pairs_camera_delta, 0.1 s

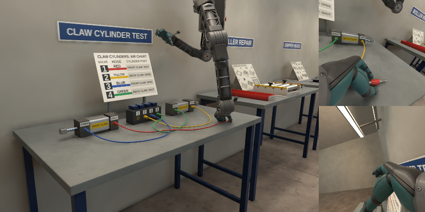R 44 -477 1693, 11 60 -80, -71 -51 -48, 96, tips 15 -12 123, 21 106 124, 4 106 125, -13 107 122. L 415 86 1488, 58 59 56, 59 17 -79, 16, tips 15 -25 124, 15 -69 126, 6 -44 74, -10 -40 66. Base. Camera 413, 1 -98 -21

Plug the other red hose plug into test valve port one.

R: position x=+0 y=+0 z=+0 thumb thumb_x=+0 thumb_y=+0 thumb_z=+0 index index_x=+0 index_y=+0 index_z=+0 middle middle_x=+0 middle_y=+0 middle_z=+0 ring ring_x=+0 ring_y=+0 ring_z=+0 | L: position x=+0 y=+5 z=+1 rotation rx=-0.1 ry=+0.1 rz=+0.0 grip=+1 thumb thumb_x=+0 thumb_y=+0 thumb_z=+0 index index_x=-1 index_y=+0 index_z=-1 middle middle_x=+0 middle_y=+0 middle_z=+0 ring ring_x=+0 ring_y=+0 ring_z=+0 | base forward=+0 left=+0 turn_left=+0.0
